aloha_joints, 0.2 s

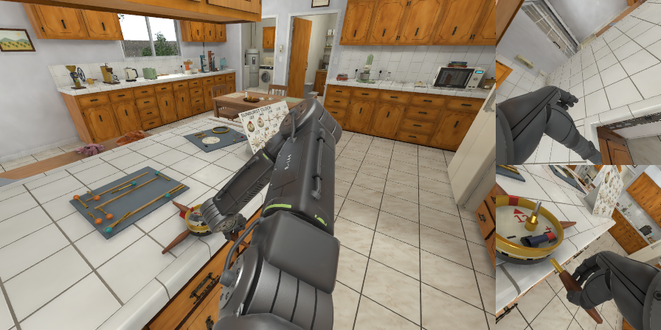R joints 26 113 -71 130 47 -69 143, 230 -540 34, 1 1 -100, -15 -99 -2, 18, tips 13 24 104, 20 56 105, 5 54 105, -8 33 49, -17 32 46. L joints -17 136 38 119 103 -57 59, 472 199 343, 0 0 -100, -100 0 0, 81, tips 13 10 103, 18 -89 104, 3 -90 105, -11 -90 102, -24 -88 86. Torso joints 795. Base. Head -77 30. Camera 72 -90 571, 19 -84 -50, -98 -22 0
[-0.296, 2.370, 0.658, 2.073, 1.791, -0.996, 1.033, 1.00, 0.013, 0.010, 0.103, 0.018, -0.089, 0.104, 0.003, -0.090, 0.105, -0.011, -0.090, 0.102, -0.024, -0.088, 0.086, 0.446, 1.980, -1.234, 2.264, 0.820, -1.204, 2.490, 0.22, 0.013, 0.024, 0.104, 0.020, 0.056, 0.105, 0.005, 0.054, 0.105, -0.008, 0.033, 0.049, -0.017, 0.032, 0.046, 0.795, 0.000, 0.000, 0.000, -1.347, 0.522]

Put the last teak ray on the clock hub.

[-0.296, 2.371, 0.658, 2.073, 1.791, -0.996, 1.033, 1.00, 0.013, 0.010, 0.103, 0.018, -0.089, 0.104, 0.003, -0.090, 0.105, -0.011, -0.090, 0.102, -0.024, -0.088, 0.086, 0.443, 1.972, -1.236, 2.259, 0.815, -1.205, 2.492, 0.04, 0.014, 0.041, 0.099, 0.019, 0.049, 0.103, 0.004, 0.045, 0.102, -0.008, 0.033, 0.049, -0.017, 0.032, 0.046, 0.795, 0.000, 0.000, 0.000, -1.346, 0.522]
